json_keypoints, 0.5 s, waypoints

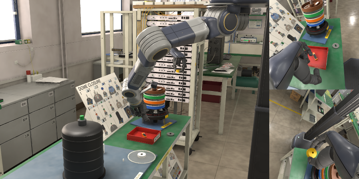R 410 -364 288, 0 0 -100, -95 32 0, 24, tips 15 25 124, 24 63 125, 6 64 125, -10 43 56, -22 42 51. L 398 150 133, -32 -21 -92, -55 84 0, 27, tips 17 -18 107, 16 -76 108, 7 -43 74, -10 -40 66, -22 -39 59. Base. Camera -111 1341 611, 42 -87 -25, -90 -44 0
{"right": {"points": [409.9, -363.7, 407.6, 430.3, -370.7, 287.5, 389.0, -356.7, 287.6], "thumb": [14.8, 24.8, 124.1], "index": [23.7, 63.4, 125.0], "middle": [6.0, 63.6, 125.3], "ring": [-10.5, 43.1, 56.1], "little": [-21.9, 41.9, 50.9]}, "left": {"points": [436.5, 175.4, 244.2, 385.2, 169.8, 133.4, 410.9, 130.6, 133.4], "thumb": [16.6, -18.0, 106.9], "index": [16.1, -76.3, 107.8], "middle": [6.5, -43.3, 73.9], "ring": [-10.0, -39.8, 66.2], "little": [-21.8, -39.0, 59.1]}, "base": [0.0, 0.0, 0.000]}

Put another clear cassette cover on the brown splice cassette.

{"right": {"points": [409.9, -363.2, 407.6, 423.3, -367.8, 287.6, 396.0, -358.6, 287.6], "thumb": [17.1, 41.9, 120.0], "index": [21.9, 52.6, 121.3], "middle": [5.8, 57.7, 122.9], "ring": [-10.7, 43.4, 56.0], "little": [-21.4, 41.9, 50.8]}, "left": {"points": [396.1, 311.2, 154.0, 346.9, 298.6, 42.8, 378.7, 264.1, 42.5], "index": [16.5, -76.5, 107.0], "middle": [6.5, -43.3, 74.0], "ring": [-10.0, -39.9, 66.4], "little": [-21.3, -39.2, 58.9]}, "base": [0.1, -0.1, 0.000]}
